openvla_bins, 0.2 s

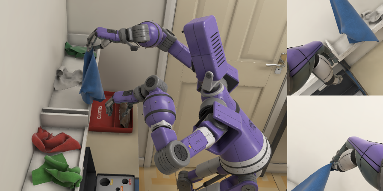R -223 -192 1404, -71 57 41, -70 -56 -44, 0, tips 13 44 124, 21 49 125, 2 49 126, -13 46 122. L -108 69 1399, -30 75 59, 94 32 6, 38, tips 15 -20 124, 21 -73 125, 4 -73 125, -13 -73 122. Base. Camera 1305, 9 -80 -59

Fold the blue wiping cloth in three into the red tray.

128 128 128 128 128 128 0 128 128 128 128 128 128 128 128 128 128 128 128 128 128 128 128 128 128 102 128 128 128 128 128 128 128 128 128 128 128 128 128 128 128
